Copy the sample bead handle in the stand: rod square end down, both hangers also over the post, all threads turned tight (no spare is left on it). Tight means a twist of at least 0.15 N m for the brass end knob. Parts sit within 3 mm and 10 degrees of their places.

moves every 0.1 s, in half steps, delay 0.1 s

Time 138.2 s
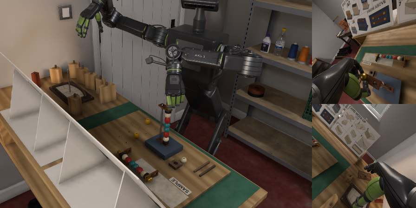C530 R428607598500600500440500420096t515488623i521606624m504606625r487607622l472604602e441607676 L520653502500600500499500600012t518472606i517434608m506456574r490460566l479461560e595604508

Lt500498500i501505500
Lt499500499i500501499
Lt500497498i500504498m500500498r500500498l500500498
Lt500493496i501507496m500500497r500500497
Lt501492497m500500497r500500497l501500497
L502498501501502502500t501491497i502510496m500500497r500500497
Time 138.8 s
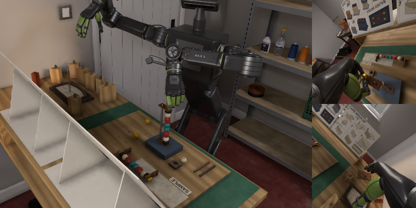C530 R428607598500600500440500420096t515488623i521606624m504606625r487607622l472604602e441607676 L520653502500600500499500600009t518471606i518437607m506456572r490460564l479461558e595604508

L502498499501510502500m500500497r500500497l501499497
L503498497500522500500m500500497r500500497
L503500497500534500500m500500497r500500497l500500498
L504500499500546500500m500500497r500500497l500500498e541504499
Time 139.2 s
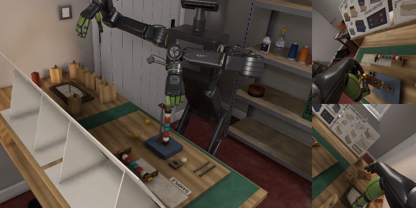C530 R428607598500600500440500420096t515488623i521606624m504606625r487607622l472604602e441607676 L520653501500600500507500600008t518470606i518437608m506456568r490460561l479460555e597605508

L502500499500558500500
L502500499500566500500m500500497r500499498l500499498
L502500499500568500500
L502500499500568500500
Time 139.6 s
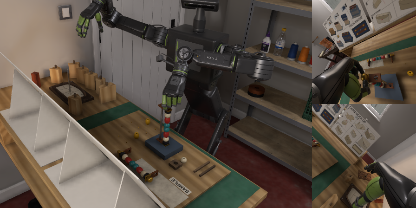C530 R428607598500600500440500420096t515488623i521606624m504606625r487607622l472604602e441607676 L520653501500600500546500589008t518470606i518437608m506456565r491460558l479460552e607607507

L502502499500570500500m500499499r499499499l500499499e545518504
L502502499500570500500
L502500499500570500500
L501500502502570499500r500498499
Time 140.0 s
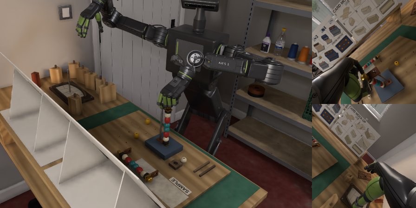C530 R428607598500600500440500420096t515488623i521606624m504606625r487607622l472604602e441607676 L520653501500600500584500555008t518470606i518437608m506455563r490459557l478459551e617611508

L501502502502570499500
L501502502500570500500
L502500501500570500500
L501500502502570499500e473514493
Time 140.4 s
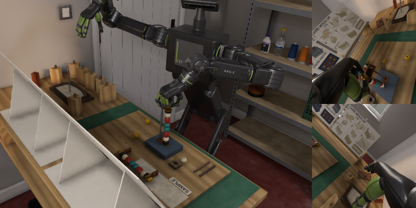C530 R428607598500600500440500420096t515488623i521606624m504606625r487607622l472604602e441607676 L519653501500600500600500507008t518470606i518437608m506455563r490457556l478458551e618615507

L501500502502572499500
L501500504500572500500
L501500504500570500500
L501500504500570500500
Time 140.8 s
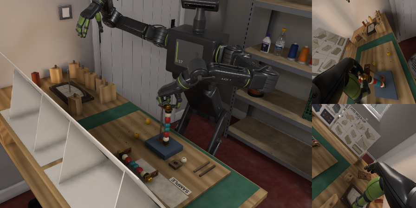C530 R428607598500600500440500420096t515488623i521606624m504606625r487607622l472604602e441607676 L519653501500600500590500456008t518470607i518437608m506455563r490457556l478458551e611619506

L501500504500570500500e432500497
L503500503499570498500
L502500501499570498500
L501500502499570498500
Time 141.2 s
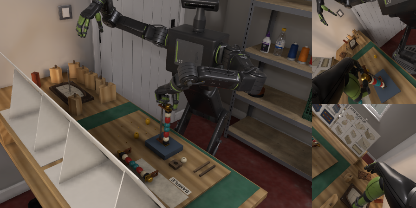C530 R428606598500600500440500420096t515488623i521606624m504606625r487607622l472604602e441607677 L519653501500600500557500418008t518470606i518437608m506455563r490457556l478458551e598619505

L503498503499562498500
L503498503500552500500
L502498499500540500500e455488511
L504498499499528498500t500494497i501508496
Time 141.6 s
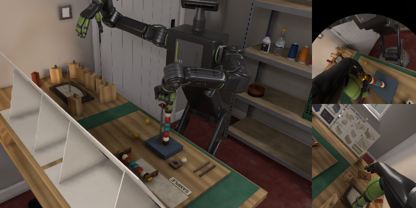C530 R428607598500600500440500420096t515488623i521606624m504606625r487607622l472604602e441607677 L519653502500600501515501401008t518470606i518437608m506455563r490457556l478458551e584619507

L504498499498516499500t500498499i500503499
Lt500501500i500499500
L504498501500500500500t500504501i500497500
Lt499506501i500495500
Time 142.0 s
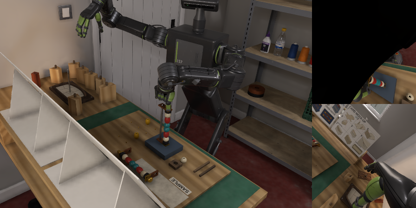C530 R428607598500600500440500420096t515488623i521606624m504606625r487607622l472604602e441607676 L519653501500600500501500400009t519470607i518437608m506455563r490457556l478458551e580618508

Lt498508500i499492499m500501505r500502504l500500503
Lt499504499i499495499m500502507r500501504l500501503
Lt499501499m500501507r500502507l501502506
L502498501500498500500m500500506l500501503
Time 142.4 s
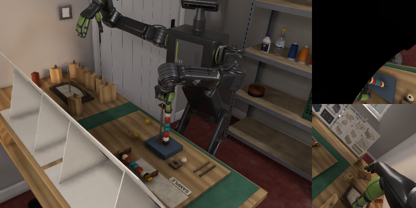C530 R428607598500600500440500420096t515488623i521606624m504606625r487607622l472604602e441607676 L519653501500600500501500400020t517478607i517429607m506457567r490459559l478459553e580618508

L502500501500486500500t500499500r500500503l500500503
L504500501500470500500r500500502l500500502
L504498501501450502500m500500501r500500502
L504498501499434502500
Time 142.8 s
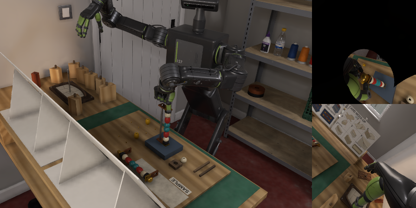C530 R428607598500600500440500420096t515488623i521606624m504606625r487607622l472604602e441607676 L519653502501600500512500401019t517477607i517429607m506457573r490459564l478460558e583618507

L504500499499416502500r500500501l500500501e587502490
L504498499501402502500r500500501
L504498499501396502500
L504498499501394502500l501501501
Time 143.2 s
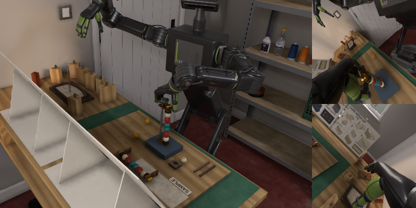C530 R428607598500600500440500420096t515488623i521606624m504606625r487607622l472604602e441607676 L519653501501600500566499425019t517477607i517429607m506457574r490460566l478460559e600619505

L504498501501398502500e574480510
L504498501499404502500
L504498501499408502500
L504498501501410502500
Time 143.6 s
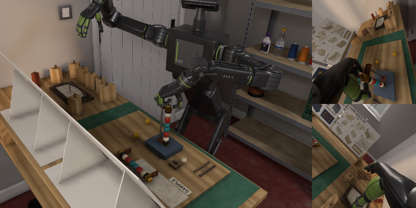C530 R429606598500600500440500420096t515488623i521606624m504606625r487607622l472604602e441607676 L519653501501600500599499489019t517477607i517429607m506457574r490460566l479461560e616616507

L502496501501410502500
L502498499499408502500
L502498501498404501500
L502496501500398500500
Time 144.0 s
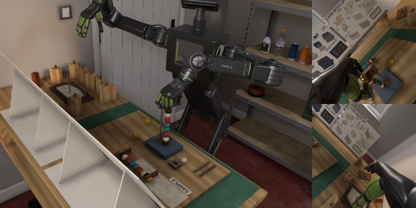C530 R428607598500600500440500420096t515488623i521606624m504606625r487607622l472604602e441607676 L520653501500600500585500553019t517477607i517429607m506457574r490460566l479461560e617611508

L502496501501398502500
L503498503500410500500e425472501
L503498503499424498500
L505496503499442498500
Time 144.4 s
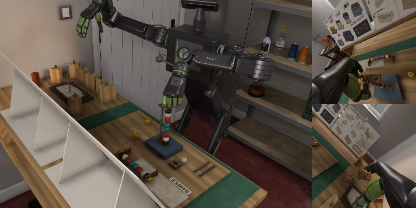C530 R428607598500600500440500420096t515488623i521606624m504606625r487607622l472604602e441607676 L520653501499600501530500595019t517477607i517429607m506457574r490460566l479461560e604606507

L504498505500460500500
L503500503500480500500
hold
L504498501
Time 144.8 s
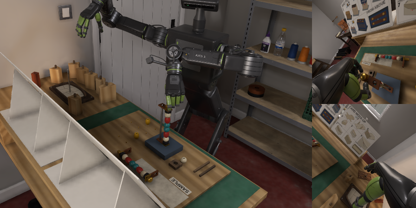C530 R428607598500600500440500420096t515488623i521606624m504606625r487607622l472604602e441607676 L520653502499600500499500600019t517477607i517429607m506457574r490460566l479461560e595604508

L504498501
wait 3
L504500499
hold
hold
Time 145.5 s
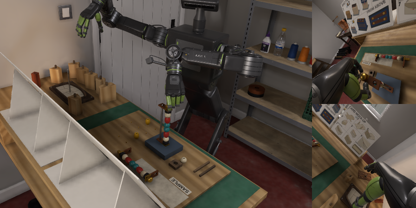C530 R428607598500600500440500420096t515488623i521606624m504606625r487607622l472604602e441607676 L520653502500600500499500600019t517477607i517429607m506457574r490460566l479461560e595604508

Lt500499500i500501501
Lt500495500i500505501
hold
Li501505500
Li501506500
Lt501499500i501506500
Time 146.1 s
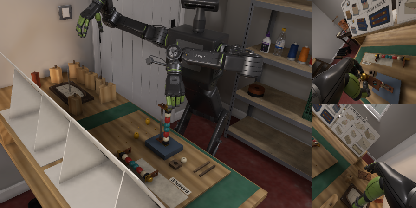C530 R428607598500600500440500420096t515488623i521606624m504606625r487607622l472604602e441607676 L520654502500600500499500600012t517472607i517434608m506457574r490460566l479461560e595604508

Lt501498500i500501500
Lt500499499i500502498l500500499
Lt500495497i501506496m500500498r500500497l500500498
Lt500492496i502509495m500500497l501500497
Lm500500497r500500497
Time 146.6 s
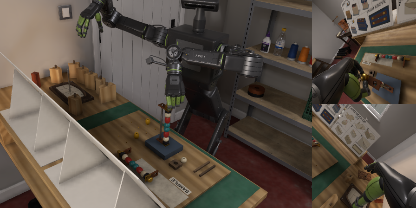C530 R428607598500600500440500420096t515488623i521606624m504606625r487607622l472604602e441607676 L520654502500600500499500600009t518471606i518438608m506457573r490460565l479461559e595604508

L502498501500506500500t501492497i502510496m500500497r500500497l501500497
L504498499500516500500m500500497r500500497
L503498497500528500500t500492497m500500497r500500497l500500498
L504498499500540500500i501511495m500500497r500500497l500500498
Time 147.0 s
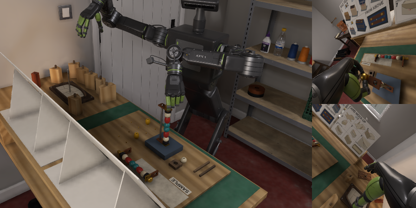C530 R428607598500600500440500420096t515488623i521606624m504606625r487607622l472604602e441607676 L520653501500600500505500600008t518470606i519437608m506457569r490460561l480461555e596604508

L502500499500552500500
L502500499500564500500m500500497r500499497l500499498e554514499
L502500499500570500500
L502500499500570500500
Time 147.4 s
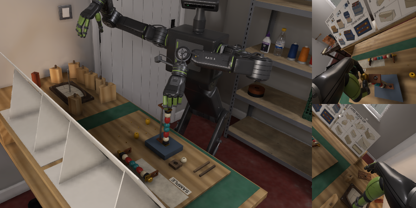C530 R428607598500600500440500420096t515488623i521606624m504606625r487607622l472604602e441607676 L520653501500600500541500591008t517470607i518438608m506457566r491460558l479461553e606607507

L502500499502570499500m500499498r499499499l500499499
L502500499502568499500e543514504
L502500499500568500500
L502500501500570500500t500492496m500499500r500498499l500499499
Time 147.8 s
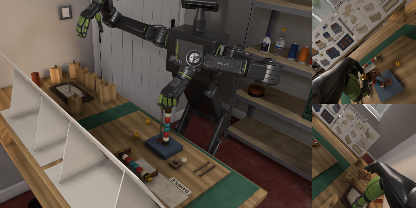C530 R428607598500600500440500420096t515488623i521606624m504606625r487607622l472604602e441607676 L520653501500600500581499559008t517470607i518438608m506456563r490459557l478459551e616611508

L501500502500572500500
L501500502500570500500
L502500501500570500500
L502500501500572500500
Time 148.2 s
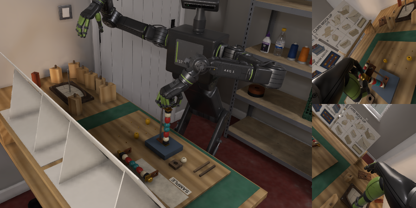C530 R428607598500600500440500420096t515488623i521606624m504606625r487607622l472604602e441607676 L519653501500600500599500512009t517470607i518438608m506455563r490457556l478458551e618615508

L501500502500572500500
L501500502500570500500
L501498502499570498500e446508493
L501498502499570498500
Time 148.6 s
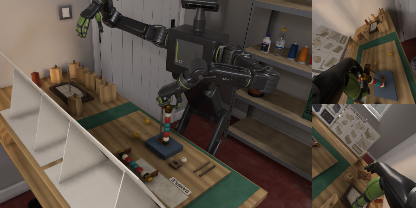C530 R428607598500600500440500420096t515488623i521606624m504606625r487607622l472604602e441607676 L519653501499600500592501461009t517470607i518438608m506455563r490457556l478458551e612619506

L501498504500570500500
L503498503500570500500e435498500
L502498501499570498500
L502498501498570499500
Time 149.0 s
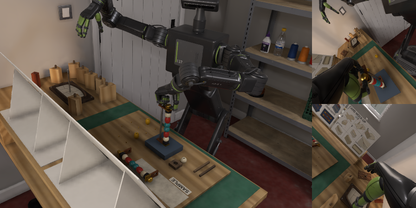C530 R428607598500600500440500420096t515488623i521606624m504606625r487607622l472604602e441607676 L519653501500600501561501421009t517470607i518438608m506455563r490457556l478458551e599620505

L501498504500566500500
L502498501500556500500
L502498501500544500500
L504498499498534499500t500493497i502510495
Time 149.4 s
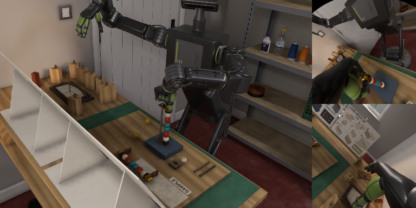C530 R428607598500600500440500420096t515488623i521606624m504606625r487607622l472604602e441607676 L519654502500600501518501402009t517470607i518438608m506455563r490457556l478458551e585619507

L504498499498520499500t500496498i501505498
L502498499500508500500t500501500i500500501
L504498501500502500500t500503500i500498500e496492501
Lt499505500i499496500
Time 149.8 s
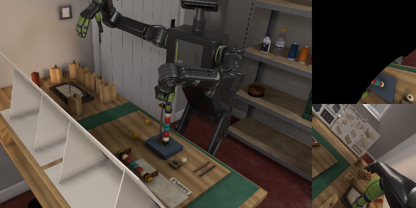C530 R428607598500600500440500420096t515488623i521606624m504606625r487607622l472604602e441607676 L519653501500600501501501400009t517470607i518437609m506455563r490457556l478458551e580619508

Lt499507500i499492499m500501503r500502502l500501502
Lt499504500i499493499m500500506r500501504l500501503
Li500497499m500500506r500503504l501502506
Lm500500506r500501506l500500504
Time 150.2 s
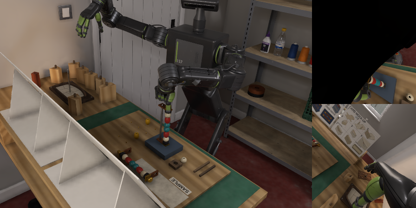C530 R428607598500600500440500420096t515488623i521606624m504606625r487607622l472604602e441607677 L519654501500600500501500400020t516477607i517429608m506456566r490458558l478459552e580618508

L502498501500490500500m500501505r500500504l500500502
L502498501500476500500m500501504r500500504l500500502
L504498501501458502500
L504498501501442502500r500500502
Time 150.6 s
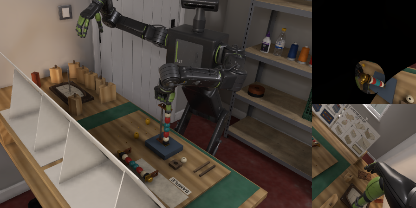C530 R428607598500600500440500420096t515488623i521606624m504606625r487607622l472604602e441607677 L519654501501600500509500400019t516477607i517429608m506456573r490459564l478460557e582618507

L504500501500424500500l501500501e578504490
L504500499498406501500r500500501
L504498499499396502500l500500501
L504498499501394502500l500501501e593494505
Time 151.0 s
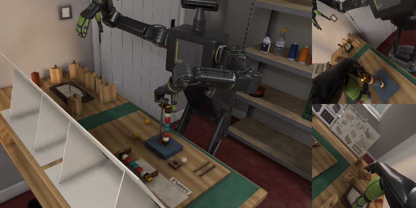C530 R428606598500600500440500420096t515488623i521606624m504606625r487607622l472604602e441607677 L519654501501600500560499420019t516477607i517429608m506457574r490459566l479460558e598619505

L504498499501398502500
L504498499499404502500
L504498501499406502500e547474511
L502498501499408502500
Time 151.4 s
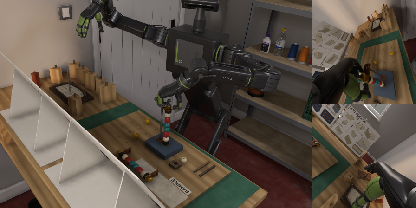C530 R429606598500600500440500420096t515488623i521606624m504606625r487607622l472604602e441607677 L519654501501600500598499482019t516477607i517429608m506457574r490460566l478461559e615617507

L502496501501410502500
L504498501501410502500
L504498501499408502500
L502496501499404502500
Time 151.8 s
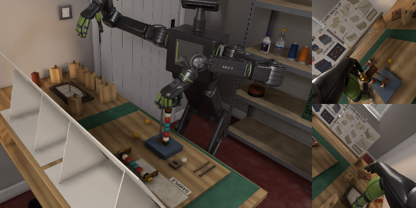C530 R428607598500600500440500420096t515488623i521606624m504606625r487607622l472604602e441607676 L520654501501600501589499546019t516477607i517429608m506457574r490460566l478461559e618611508

L502496501500398500500
L503498503500404500500
L503498503500416500500
L503498503500434500500
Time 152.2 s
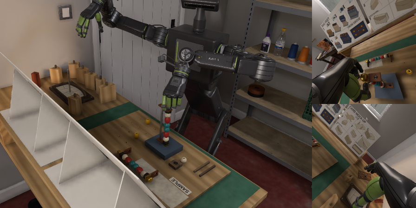C530 R428607598500600500440500420096t515488623i521606624m504606625r487607622l472604602e441607676 L520654501499600500537500593019t516477607i517429608m506457574r490460566l478461559e605607507

L503498503499450498500e450482506
L505498503499470498500
hold
hold
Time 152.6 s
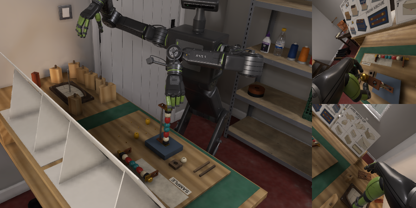C530 R428607598500600500440500420096t515488623i521606624m504606625r487607622l472604602e441607676 L520654502500600500500500600019t516477607i517429608m506457574r490460566l478461559e595604508

Lt501499500i500501500
Lt501495500i500505500
hold
Li501505500
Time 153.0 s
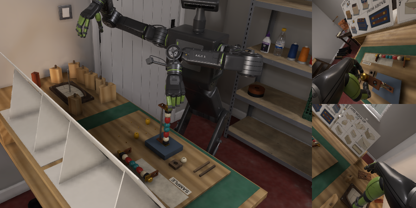C530 R428607598500600500440500420096t515488623i521606624m504606625r487607622l472604602e441607676 L520654502500600500499500600015t517475607i517432608m506457574r490460566l478461559e595604508

L502498501i500505500
Lt500498499i500505500
Lt500498500i500503500
Lt500500499i500502499
Lt500496498i501505497m500500498r500500498l500499498
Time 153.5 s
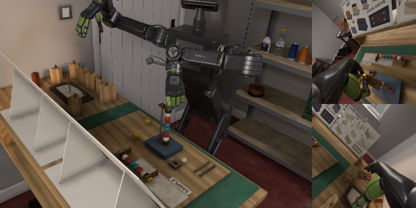C530 R428607598500600500440500420096t515488623i521606624m504606625r487607622l472604602e441607676 L520654502500600500499500600009t517471606i518438607m506457573r490460565l478461558e595604508

Lt501492496i502508495m500500497r500500497l501500497
Lm500500497r500500497l501499497
L502498499500506500500t501491497i502510496m500500497r500500497l501499498
L502498499500516500500m500500497r500500497l500500498
L503498497500528500500m500500497r500500497l500500498
L503500497500540500500m500500497r500500497l500500498
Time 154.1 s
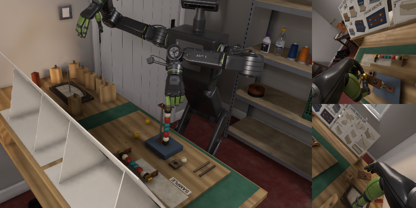C530 R428607598500600500440500420096t515488623i521606624m504606625r487607622l472604602e441607676 L520653501500600500507500600008t518470606i519438608m506456569r490460561l479460555e596604508

L504500499500552500500
L502500499500564500500m500500497r500499497l500499498
L502500499502568499500
L502500499502570499500e559516502
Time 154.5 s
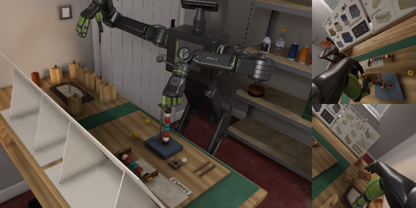C530 R428607598500600500440500420096t515488623i521606624m504606625r487607622l472604602e441607676 L520653501501600500547500588008t518470607i519438608m507456565r490459558l479459552e606607507

L502500499500570500500m500499498r499499499l500499499
L502500501500570500500
L502502501500570500500
L502500499502570499500r500498499
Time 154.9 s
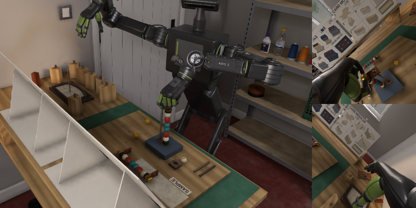C530 R428607598500600500440500420096t515488623i521606624m504606625r487607622l472604602e441607676 L520653501500600500584500554009t518470607i519438608m507455563r490458556l478458551e616611508

L500502500502570499500
L501500502500570500500
L502500501500570500500
L501500502502570499500
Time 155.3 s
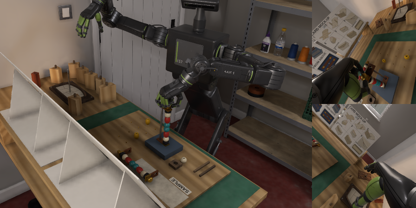C530 R428607598500600500440500420096t515488623i521606624m504606625r487607622l472604602e441607676 L519653501500600500600500505009t518470607i519438608m507455563r490457556l478458551e618615507

L501500502500570500500e467512493
L501500504500572500500
L501500504500572500500
L501500502499570498500
